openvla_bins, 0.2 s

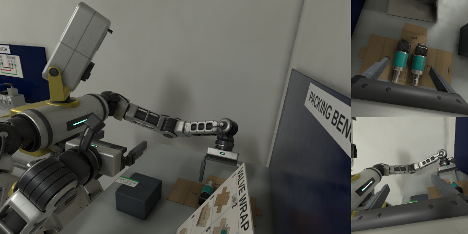R -136 58 508, 27 -20 94, 95 21 -23, 110. L 152 239 742, -22 96 -16, -94 -16 31, 110. Base. Camera 1382, 5 -94 -33

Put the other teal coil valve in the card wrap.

128 128 128 128 128 128 255 124 143 126 128 128 128 255 128 128 128
